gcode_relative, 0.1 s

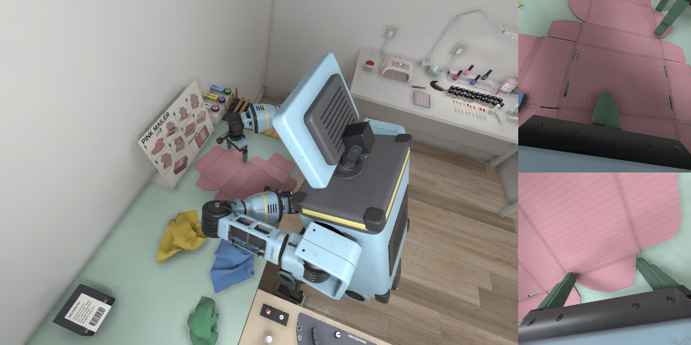R 601 -143 16, -6 1 -100, 96 -27 -6, 110. L 354 18 18, 66 -11 -75, -16 -99 1, 0. Base. Camera 145 529 1037, 24 -51 -82, -85 -52 8

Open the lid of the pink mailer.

T1 G91 G1 X-0.2 Y-0.8 Z3.4 A2.7 B-0.7 C-0.1 S110.0
T2 G91 G1 X-0.1 Y0.4 Z0.0 A0.0 B0.0 C0.0 S0.3
